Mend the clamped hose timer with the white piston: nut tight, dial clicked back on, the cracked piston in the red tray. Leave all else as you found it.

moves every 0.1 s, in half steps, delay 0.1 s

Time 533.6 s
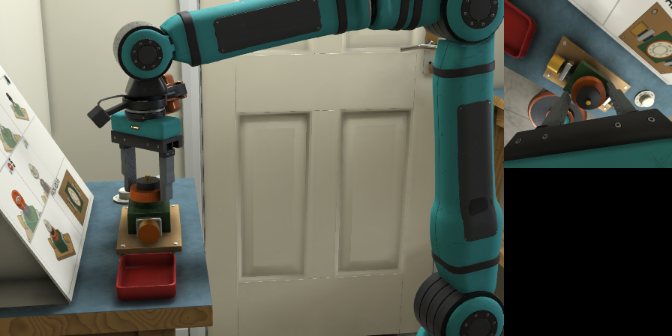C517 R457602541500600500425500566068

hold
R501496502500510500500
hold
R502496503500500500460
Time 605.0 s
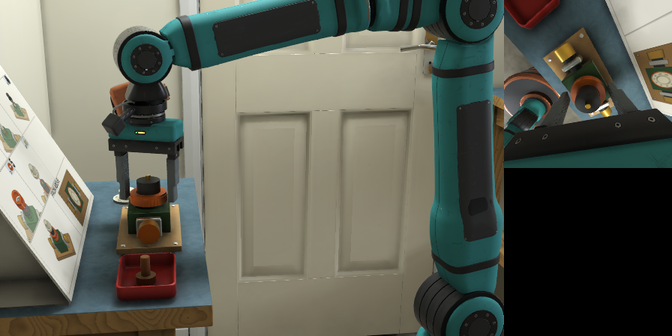C517 R457604541500600500403500524075

R501492502
R501482502
R501468502
R502452503
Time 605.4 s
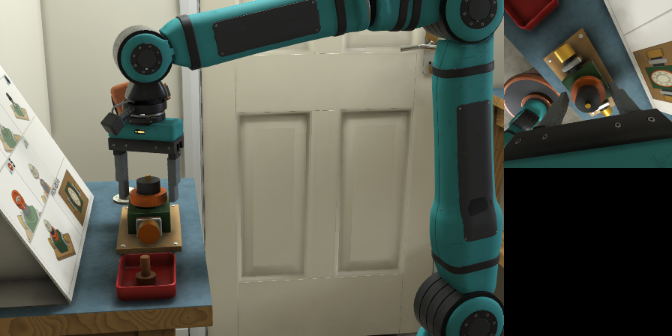C517 R457603541500600500403500525075

R501442504498494501500
R500446510499480506500
R496458518499466508500
R492474526499458511500
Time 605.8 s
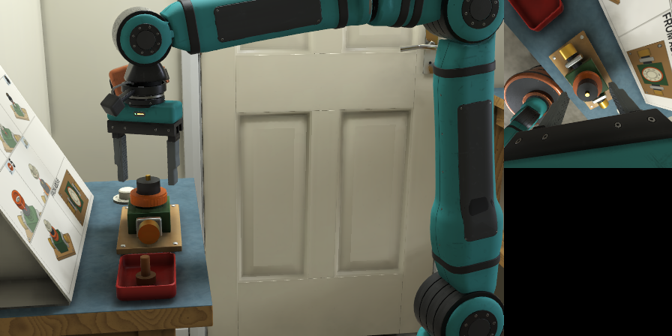C517 R457596541499600500402499522075

R490486533499454511500
R488494537501452512500
R489500539503452513473
R489502539503454513500
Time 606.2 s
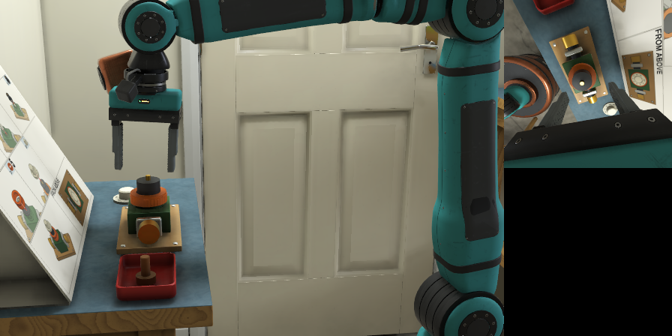C517 R455593546494600498400494497075

R489504539503454513500
R488506540504454515500
R488508537505454514500
R488508537507454515500
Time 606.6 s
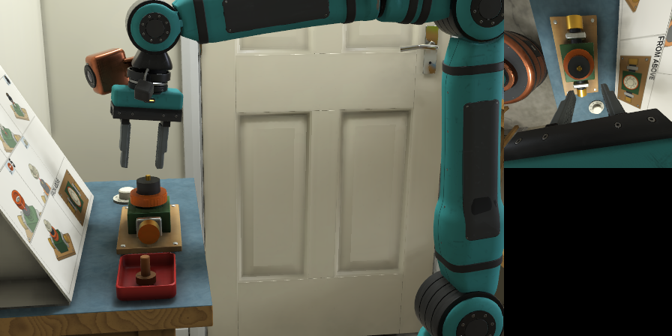C517 R453594552487599497405487470048

R488508537508454514500
R488510537508454514500
R489512539511454514500
R488512537511454514500
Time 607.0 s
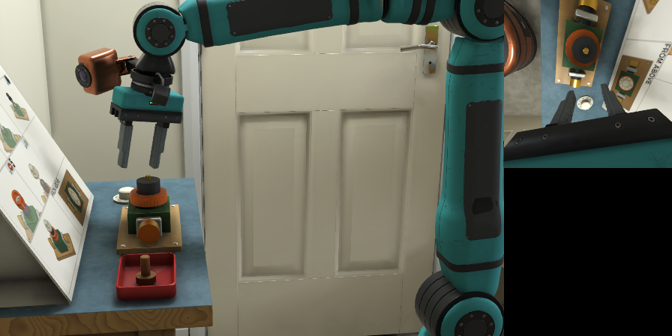C517 R451596558481598497418482446048

R490510536511454514500
R490510536511456514500
R488512537514456515500
R487512535514456515500
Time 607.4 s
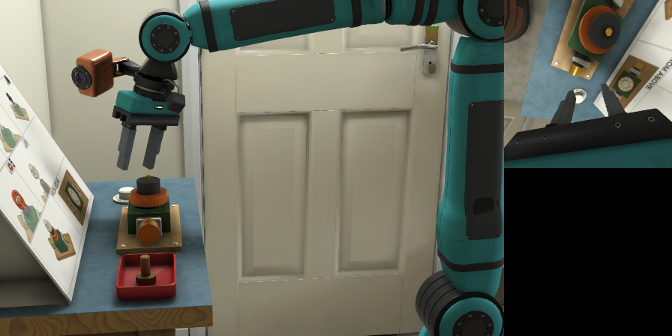C517 R449598564474597497436480426048

R488514534515456513500
R490514536517456512500
R488514534518456514500
R488514534518456514500
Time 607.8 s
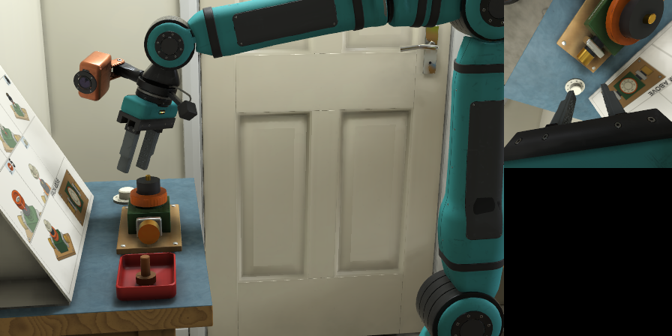C517 R447600569468595497458483411048

R488516534518458514500
R488516534520458513500
R488516530520460513500
R490516526519464511500
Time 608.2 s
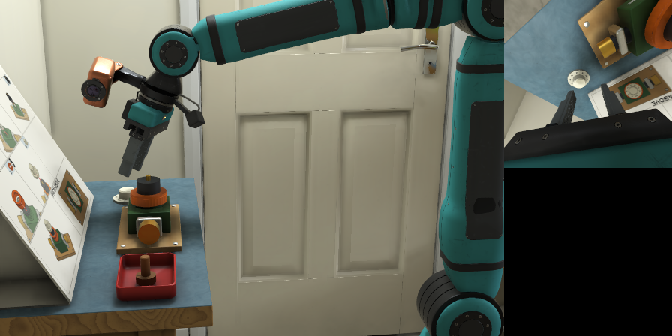C517 R444603575461592498483491402048

R492514519515472509500
hold
hold
hold
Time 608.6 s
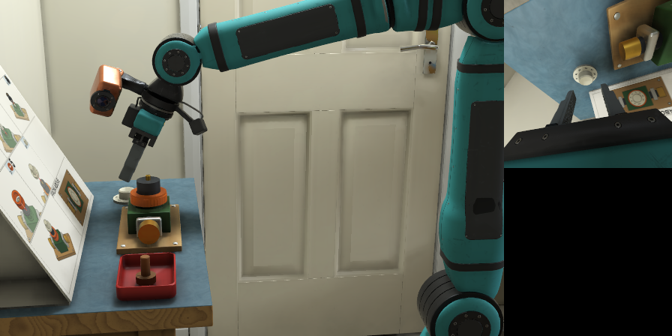C517 R442606578457590499500499400048

hold
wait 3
R503516500
R503532500
R499546498
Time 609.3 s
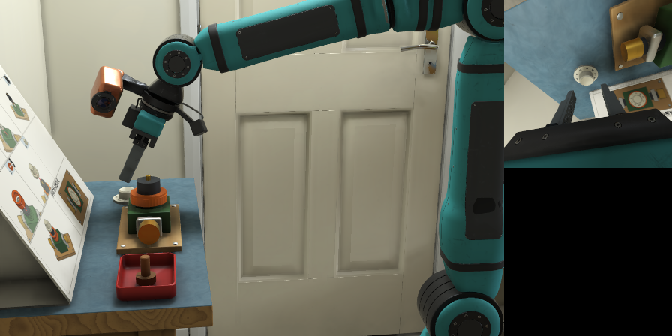C517 R442607578456590499501500400048

R494544499
R494530499
hold
hold
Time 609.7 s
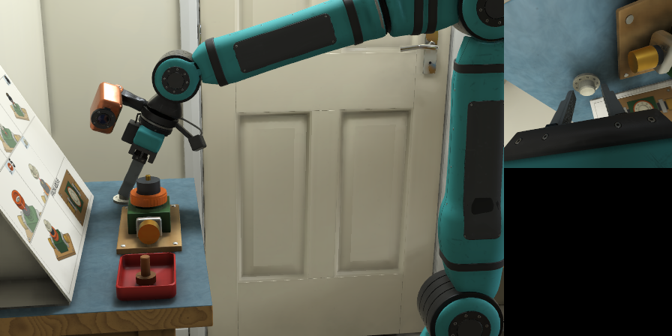C517 R442614578456590499501500400048

hold
R503498500500500500460
R503498500500500500460
R503498500500500500467
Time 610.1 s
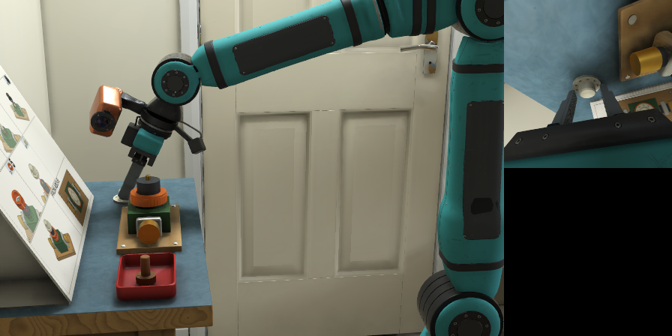C517 R442614578456590499501500400033

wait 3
R500488500
R502474499
R506442488500494500500
R515414471500488500500
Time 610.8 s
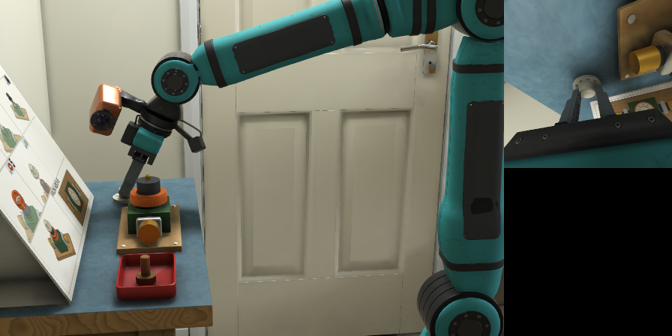C517 R441613578456590499501500400029

R526396442500484500500
R536394416500480500500
R545406395500478500500
R549420381500478500500
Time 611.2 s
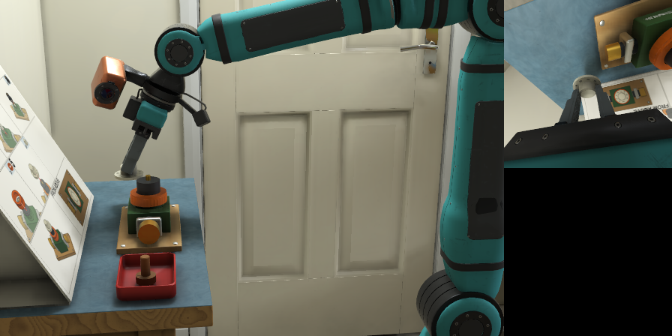C517 R445599571457590496508500400029

R550438375500478500500
R551454377498480501500
R543478396497484500500
R534496420497486500500
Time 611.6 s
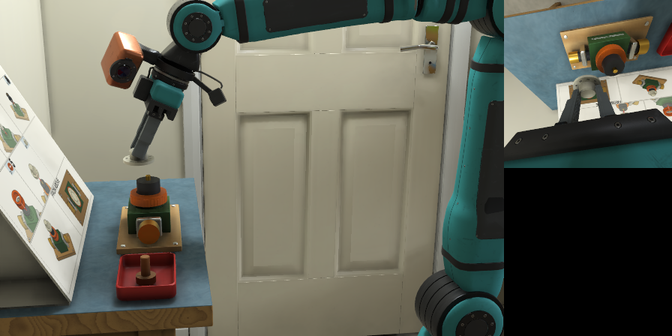C517 R452588551457590492520501402029

R520508451
R512512476
hold
hold
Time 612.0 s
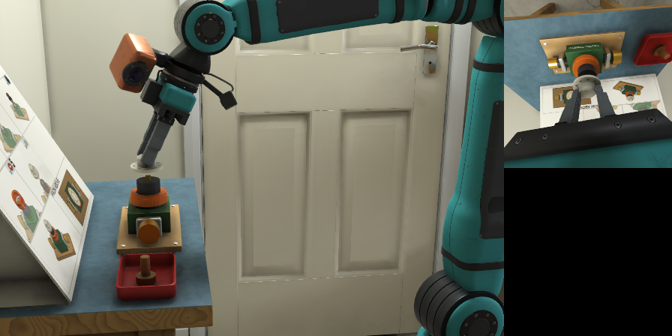C517 R456588541458590489526500403029

hold
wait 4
R503500500
R503502500
R503506500
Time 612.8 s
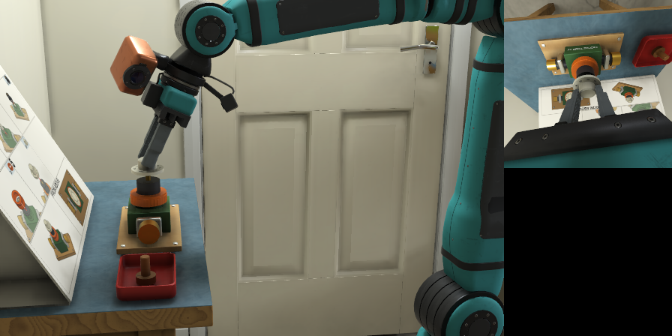C517 R457589541458590488526500404029

R500508500
R500510500
R501508502
R503508500
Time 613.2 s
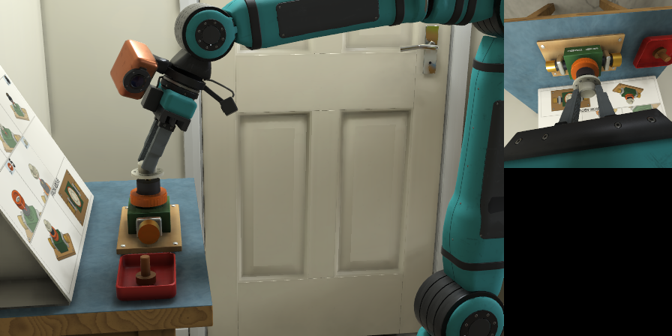C517 R456590540458590488526500404029

R503508500
R503510500
hold
hold
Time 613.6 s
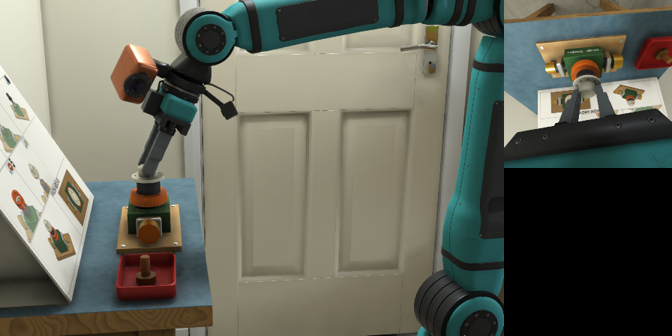C517 R457592541458590489526500404029

hold
R503504500
R503510500
R503514500
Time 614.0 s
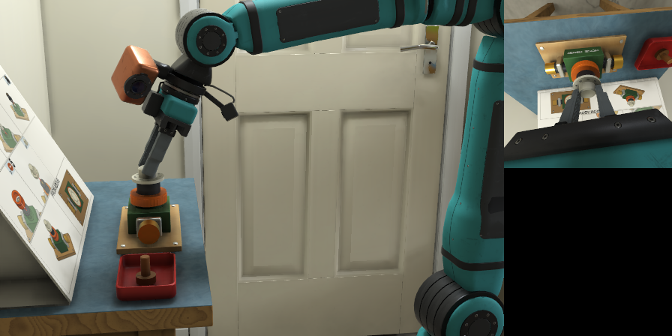C517 R457592541457590488526500404029

R503518500
hold
hold
R502510499
R502504499
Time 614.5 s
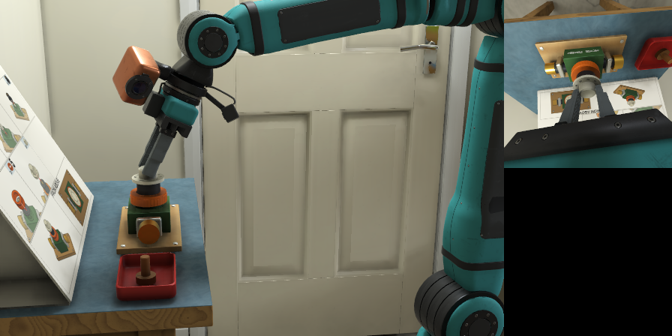C517 R457592541457589488526500404029

R502498499
R502494499
R502492499
hold
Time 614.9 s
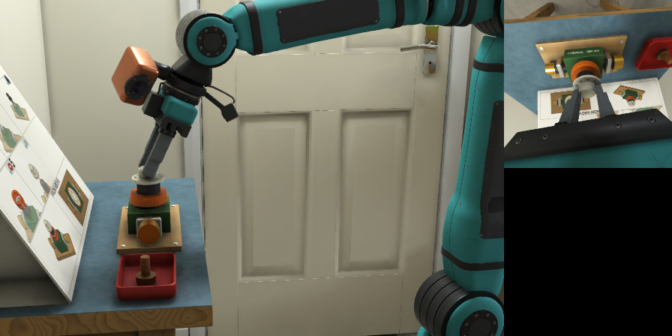C517 R457592541458590488526500404029

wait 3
R502494499
R502498499500500500518
hold
hold
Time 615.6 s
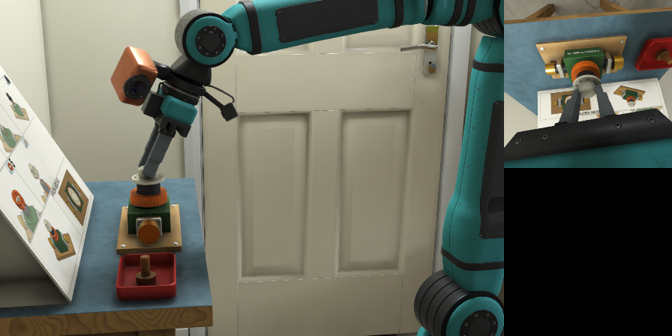C517 R457592541458590489526500404034

hold
R504496502500500500540
R508486504500500500540
R516470505500500500540
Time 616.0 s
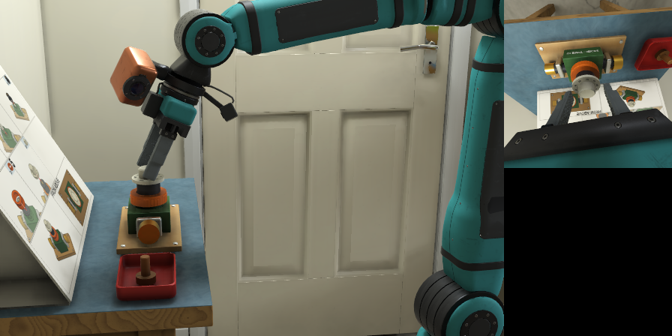C517 R457593540458590489526500404067

R532446508500500500523
R545428513
R555420516
R559424518
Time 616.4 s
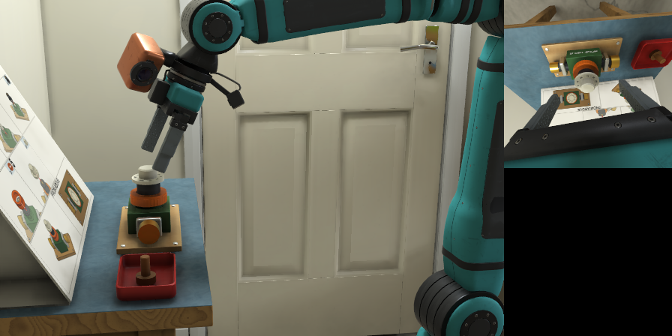C517 R460586541458590489526500404110

R551442514
R539458511
R522476506
R512488503
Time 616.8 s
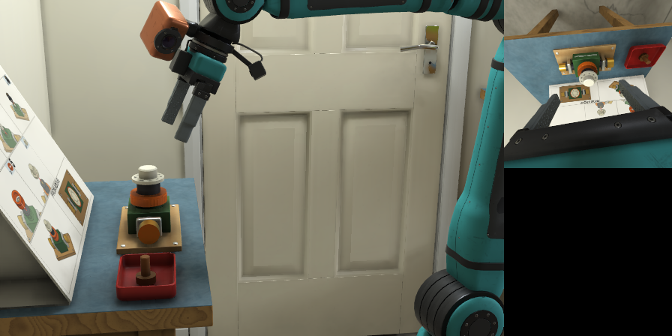C517 R469576544458590489526500404110

hold
hold
R503498500
hold
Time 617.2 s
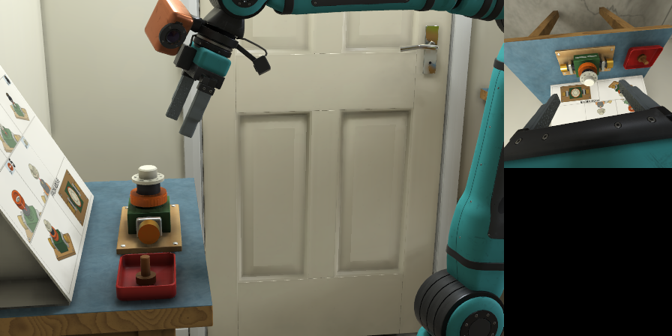C517 R470574544458590489526500404110

hold
hold
hold
hold
